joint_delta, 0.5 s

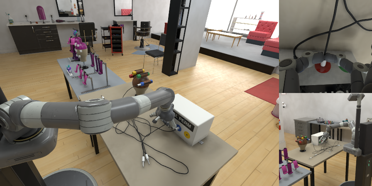R joints 44 74 71 79 -87 65 -95, 783 -27 58, 28 18 -94, -30 95 9, 0, tips 0 -15 158, 30 114 166, 0 8 160, -30 114 165. Torso joints 710. Camera 346 -621 724, 32 79 -52, 93 -36 3

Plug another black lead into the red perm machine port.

R487507501474509509460501t500509495i500497502m500484491r500495503
